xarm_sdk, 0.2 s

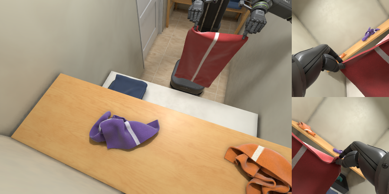R 577 -69 524, 62 8 -78, 79 0 62, 0, tips 13 37 104, 13 49 106, 5 38 53, -8 36 47, -18 35 42. L 576 152 522, 61 -9 -78, -79 0 -62, 0, tips 12 -33 105, 14 -42 105, 5 -38 53, -8 -36 47, -18 -35 42. Base. Camera 1232 -38 1009, -41 -22 -89, -36 93 -6
right.set_servo_cartesian([576.7, -69.1, 524.1, 141.8, -3.7, 93.1])
right.set_gripper_position(0)
right.move_thumb(12.5, 36.7, 104.2)
right.move_index(13.1, 49.2, 106.5)
right.move_middle(5.4, 37.5, 52.8)
right.move_ring(-8.2, 35.9, 46.8)
right.move_little(-18.4, 34.9, 42.4)
left.set_servo_cartesian([576.2, 151.6, 522.4, -141.8, -4.2, -93.0])
left.set_gripper_position(0)
left.move_thumb(11.9, -32.8, 104.6)
left.move_index(14.2, -41.9, 105.1)
left.move_middle(5.2, -37.7, 53.2)
left.move_ring(-8.1, -36.1, 46.6)
left.move_little(-18.3, -35.1, 42.3)
base.move(0.0, 0.0, 0.0)

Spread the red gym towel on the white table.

right.set_servo_cartesian([577.7, -69.7, 523.7, 141.9, -3.8, 93.1])
right.move_thumb(19.6, 75.7, 76.3)
right.move_index(24.2, 5.1, 75.4)
right.move_middle(5.3, 37.3, 52.9)
right.move_ring(-8.2, 36.0, 46.6)
right.move_little(-17.9, 34.2, 43.0)
left.set_servo_cartesian([577.4, 151.3, 522.3, -142.0, -4.1, -93.0])
left.move_thumb(19.3, -73.7, 76.6)
left.move_index(23.9, -3.0, 73.8)
left.move_middle(5.2, -37.7, 53.1)
left.move_ring(-8.2, -35.8, 46.8)
left.move_little(-17.9, -34.7, 42.6)
base.move(-5.1, 1.2, -0.1)
